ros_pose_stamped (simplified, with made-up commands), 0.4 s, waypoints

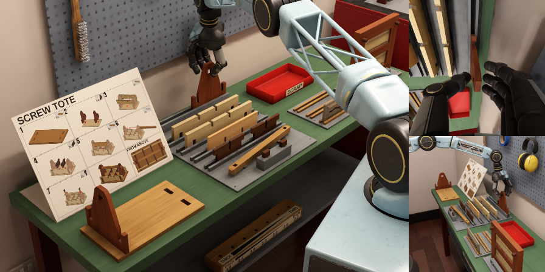R 847 -599 142, 10 -16 -98, 96 -25 14, 26, tips 0 -25 176, 30 24 178, 0 23 178, -30 24 178. Camera -74 1000 1043, 43 -73 -54, -86 -50 0
pose: {position: {x: 0.8475, y: -0.5991, z: 0.1420}, orientation: {x: 0.791, y: 0.604, z: -0.010, w: 0.097}}
gripper: {position: 0.0256}
thumb: {thumb_x: 0.0000, thumb_y: -0.0255, thumb_z: 0.1757}
index: {index_x: 0.0303, index_y: 0.0235, index_z: 0.1778}
middle: {middle_x: 0.0000, middle_y: 0.0234, middle_z: 0.1780}
ring: {ring_x: -0.0303, ring_y: 0.0237, ring_z: 0.1780}

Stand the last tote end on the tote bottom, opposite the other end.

pose: {position: {x: 0.8477, y: -0.5994, z: 0.1141}, orientation: {x: 0.791, y: 0.606, z: -0.023, w: 0.084}}
gripper: {position: 0.0149}
thumb: {thumb_x: 0.0000, thumb_y: -0.0195, thumb_z: 0.1757}
index: {index_x: 0.0303, index_y: 0.0184, index_z: 0.1778}
middle: {middle_x: 0.0000, middle_y: 0.0173, middle_z: 0.1780}
ring: {ring_x: -0.0303, ring_y: 0.0176, ring_z: 0.1780}
